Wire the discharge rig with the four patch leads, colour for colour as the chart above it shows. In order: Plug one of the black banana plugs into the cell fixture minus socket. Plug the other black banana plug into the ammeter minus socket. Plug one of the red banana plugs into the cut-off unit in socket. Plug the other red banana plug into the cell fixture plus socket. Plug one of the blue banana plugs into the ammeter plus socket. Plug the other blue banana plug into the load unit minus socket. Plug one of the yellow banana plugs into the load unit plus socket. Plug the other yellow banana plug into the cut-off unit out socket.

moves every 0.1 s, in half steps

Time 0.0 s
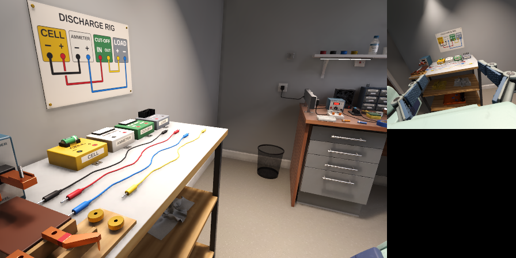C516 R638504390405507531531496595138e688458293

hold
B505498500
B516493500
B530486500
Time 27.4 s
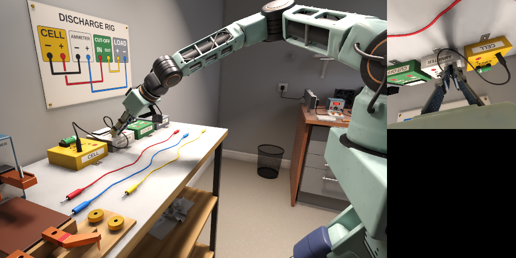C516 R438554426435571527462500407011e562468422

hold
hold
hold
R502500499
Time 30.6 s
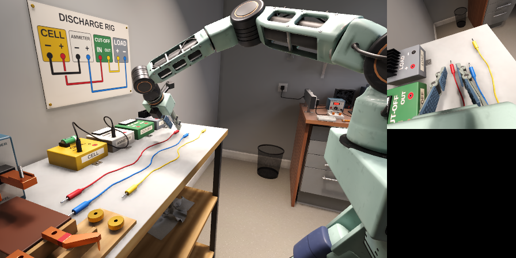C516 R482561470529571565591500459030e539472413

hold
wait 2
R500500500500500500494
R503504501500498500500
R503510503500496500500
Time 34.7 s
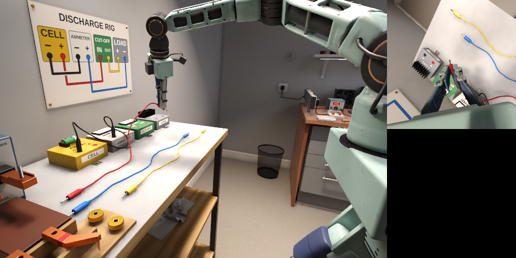C516 R470535462495594534545533417011e558458417

R465488485482534545500
R468492486482532545500
R466500489482532545500
R465504491482532545500
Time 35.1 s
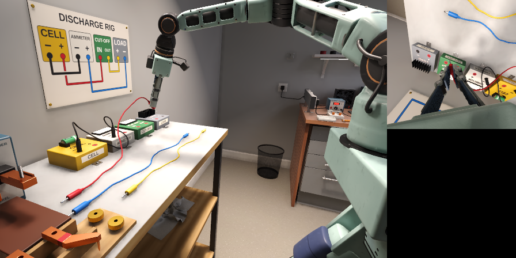C516 R464534459474593526516531406011e567458420

R466508495482532545500
R467512497482532545500
R468520499482532545500
R469526502484532544500
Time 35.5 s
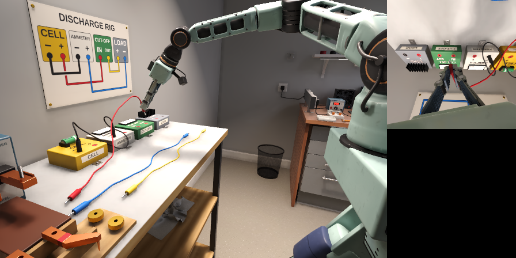C516 R456537458450583524483517403011e575462424

R475530502486530539500
R482530502488524532500
R486530503490514520500
R492528503495508510500
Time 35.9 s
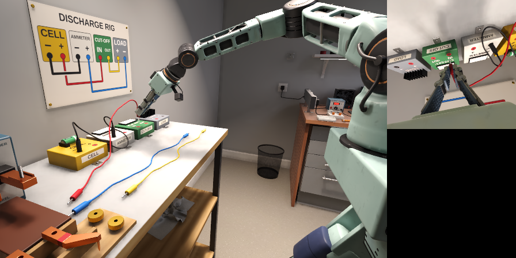C516 R451544459435572526463501407011e578465425

R496520501499504504500
R497512499
R500506500
hold
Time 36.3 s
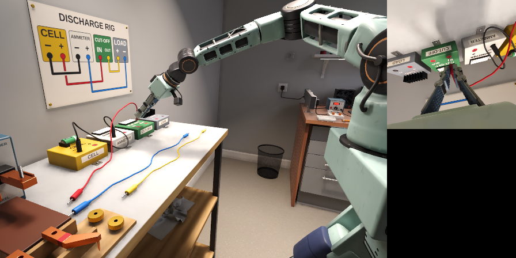C516 R451546459435571527462501407011e578466426

hold
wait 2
R500502500
R500506500
R500510500
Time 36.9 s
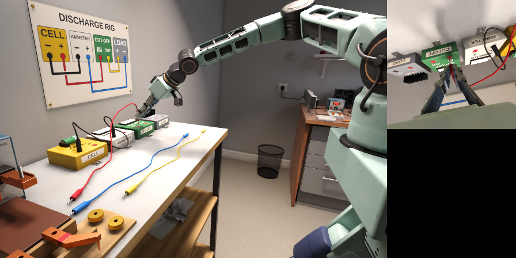C516 R451547459435571527462501407011e578467426

R500512500
R500512500
R500512500
R500512500
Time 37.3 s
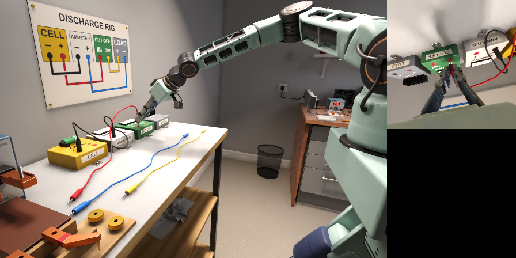C516 R451549459435571527462501407011e577468426

R500510500
R500506500
R500504500
hold
hold
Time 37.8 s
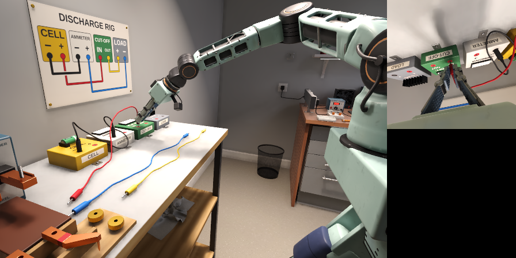C516 R451551459435571527462501407011e577469426

R500514500
R500526500497500499500
R501532497
R505534496497500497500
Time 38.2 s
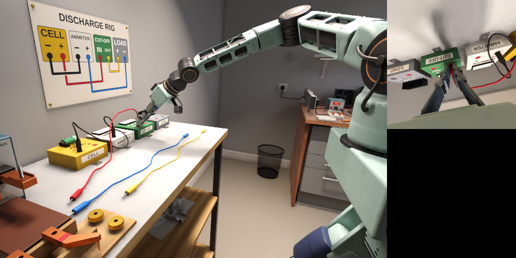C516 R451553459434570527462500407011e577471427

R506534494496500495500
R506538494495500491500
hold
R506534494
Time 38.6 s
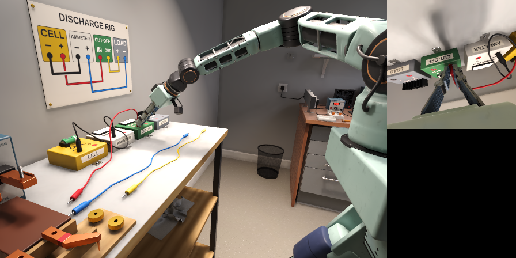C516 R451554459434570527462500407011e577471427

R503516497498500494500
R499500498499500498500
R499496498
hold
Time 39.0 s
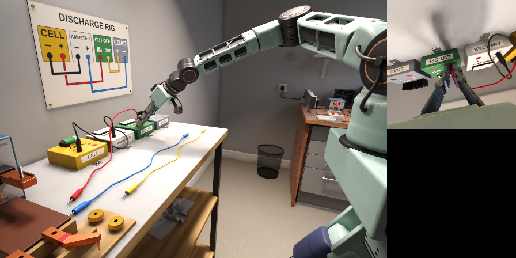C516 R451554459435571527462500408011e577471427

R499496498
hold
R499496498500500500519
hold
hold
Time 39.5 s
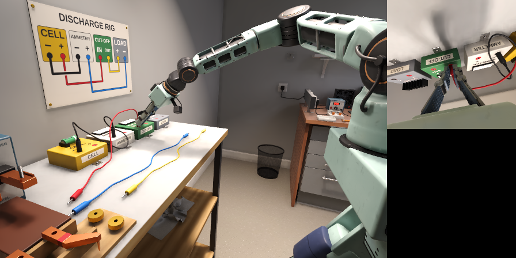C516 R451554459435571527462500408011e577471427

hold
hold
hold
hold
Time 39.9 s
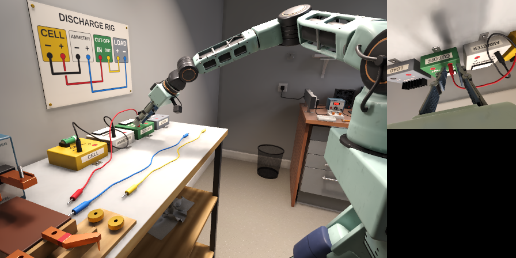C516 R451553458435571527462500408030e577470427

hold
R503500501
R513490493
R522480484
R529468462492506494500
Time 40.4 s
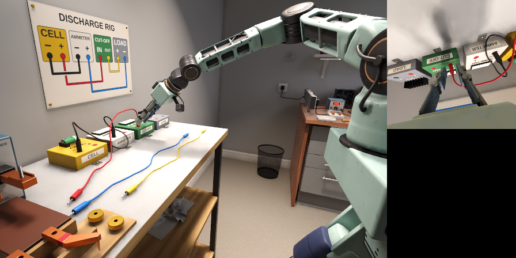C516 R453552458435571527462500408030e579468426

R531462443479514488500
R523460420468522482500
R510468403457528475500
R496476391452530472500
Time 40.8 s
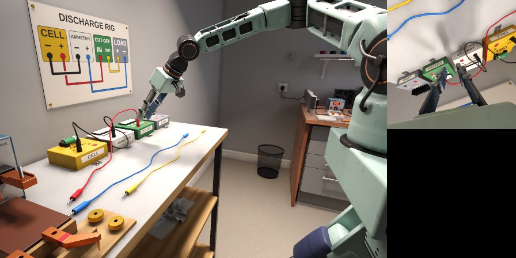C516 R458543441448583519447486416030e578458422

R487482392452532472500
R483490391451532470500
R477496392451532470500
R471500394452532472500
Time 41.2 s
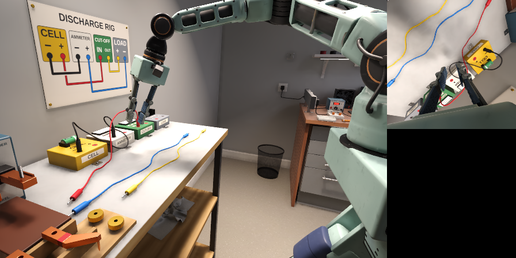C516 R455540418470595497425474440030e563458419

R470504396455530474500
R469512399455530474500
R467516401455532474500
R464522403455532474500
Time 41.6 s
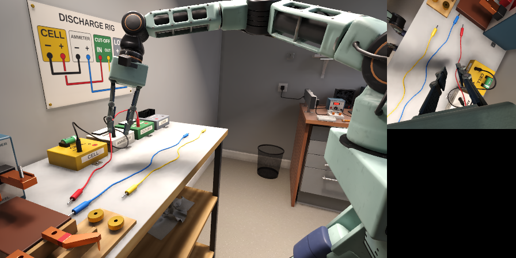C516 R449542398484595472410475465030e546466415

R464528403455532474500
R465536406455532474500e441558476
R467542412455530475500e446550472
R468548422460528478500e455552475
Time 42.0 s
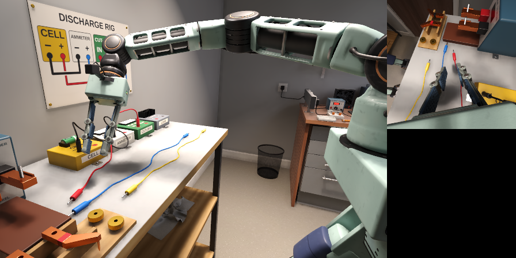C516 R441550374493580441400491498030e532479409

R474550437468524482500e466554482
R484544455480514490500e481534488
R492536471
R497522484
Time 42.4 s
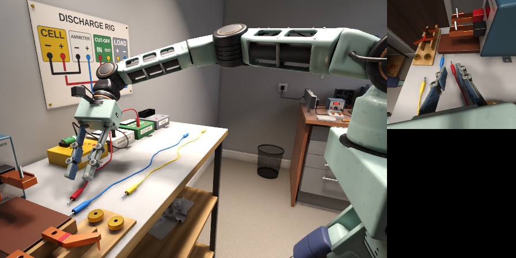C516 R437559363493570429401501510030e526487405

R498512494
R500506500
hold
hold
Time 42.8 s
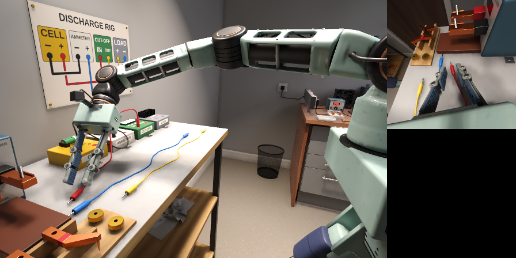C516 R437561363493570429401500510030e526488405

hold
hold
R500502500500498500494
R498506501502492499500
R498510501502490499500
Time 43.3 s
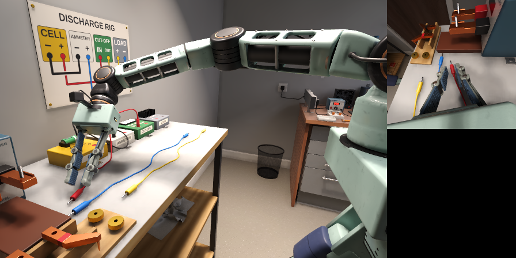C516 R437562363495571430400500508024e525489404

R497512499
R499510498
R501510496e499494496
R500510494
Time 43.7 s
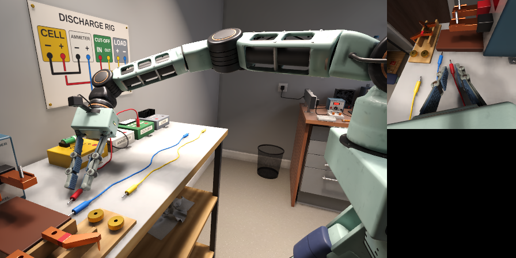C516 R436564362496571430400500506024e523490402

R500510494
R501510496
R499510496
R499510496e496498495
